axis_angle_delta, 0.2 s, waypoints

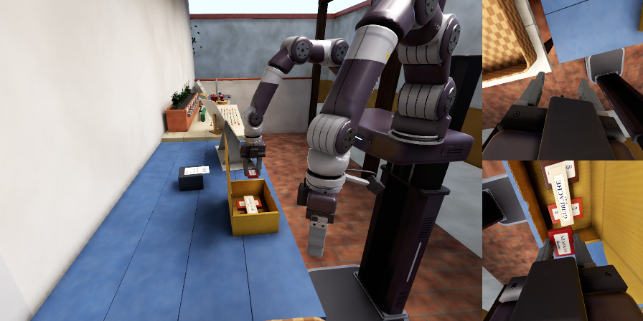R 481 -78 926, 0 0 -100, 100 -2 0, 41. L 413 401 998, 0 0 -100, -45 -89 0, 69. Base. Camera 608 787 1344, -9 -92 -39, -99 10 -1

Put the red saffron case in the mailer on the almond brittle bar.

right position: 1.5 5.0 -2.7; rotation: 0.28 -0.10 0.96 2.1; gripper: 3.7
left position: 0.0 0.0 0.0
base: 0.0 0.0 0.0
